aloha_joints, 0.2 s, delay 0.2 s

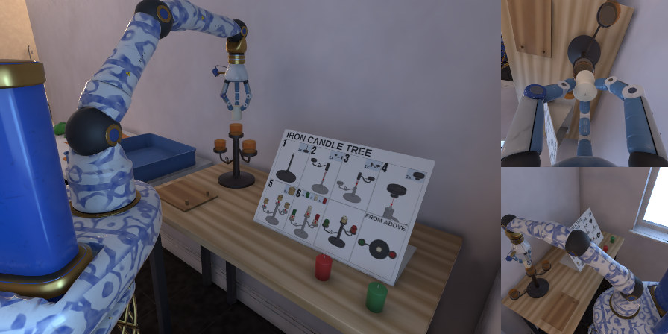R joints 12 38 -24 63 15 81 19, 574 -255 299, 0 1 -100, 60 -80 0, 33, tips 0 -24 146, 22 13 146, -20 13 146. Torso joints 584. Base. Camera -545 -432 511, 92 10 -37, 11 -99 1
[0.208, 0.666, -0.422, 1.102, 0.256, 1.409, 0.337, 0.23, 0.000, -0.024, 0.146, 0.022, 0.013, 0.146, -0.020, 0.013, 0.146, 0.584, 0.000, 0.000, 0.000]

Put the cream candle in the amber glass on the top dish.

[0.194, 0.668, -0.417, 1.199, 0.258, 1.312, 0.330, 0.13, 0.000, -0.017, 0.144, 0.016, 0.011, 0.144, -0.013, 0.008, 0.143, 0.584, 0.000, 0.000, 0.000]
